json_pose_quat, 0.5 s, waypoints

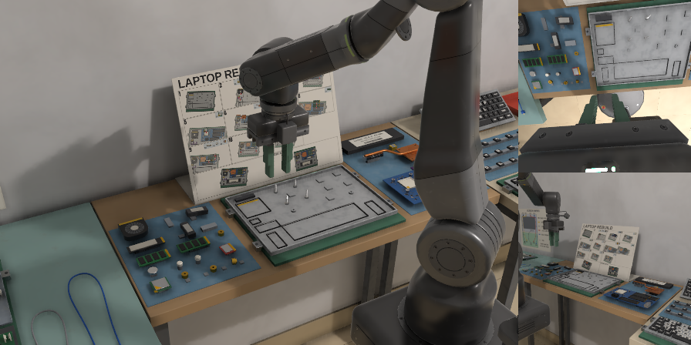R 415 149 197, 0 0 -100, 1 -100 0, 26. Base. Camera -507 653 835, 76 -38 -52, -45 -89 -1
{"arm": {"position": [0.415, 0.149, 0.197], "rotation": [0.000, 1.000, 0.004, 0.000], "gripper": 0.026}, "base": [0.000, 0.000, 0.000]}

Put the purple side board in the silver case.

{"arm": {"position": [0.457, -0.026, 0.145], "rotation": [-0.001, 1.000, 0.004, 0.000], "gripper": 0.050}}
